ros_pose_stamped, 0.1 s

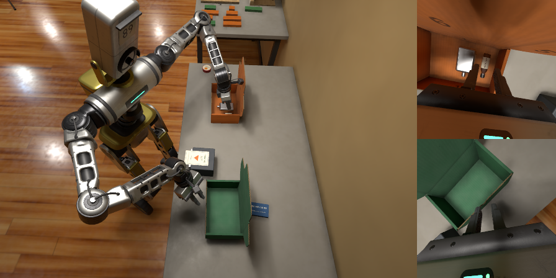R 485 -120 138, 50 0 -87, 0 -100 0, 22. L 303 402 112, 20 14 -97, 57 -82 0, 33. Base. Camera 694 -381 1117, -30 45 -84, 82 57 1
right_pose: {position: {x: 0.4852, y: -0.1204, z: 0.1379}, orientation: {x: -0.966, y: -0.001, z: -0.258, w: 0.000}}
right_gripper: {position: 0.0222}
left_pose: {position: {x: 0.3032, y: 0.4025, z: 0.1119}, orientation: {x: -0.948, y: -0.295, z: -0.117, w: 0.037}}
left_gripper: {position: 0.0332}
base: {forward: 0.0000, left: 0.0000, turn_left: 0.000}

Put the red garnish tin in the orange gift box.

right_pose: {position: {x: 0.4852, y: -0.1204, z: 0.1380}, orientation: {x: -0.966, y: -0.001, z: -0.258, w: 0.001}}
left_pose: {position: {x: 0.2666, y: 0.4341, z: 0.1150}, orientation: {x: -0.966, y: -0.235, z: -0.101, w: 0.036}}
left_gripper: {position: 0.0733}
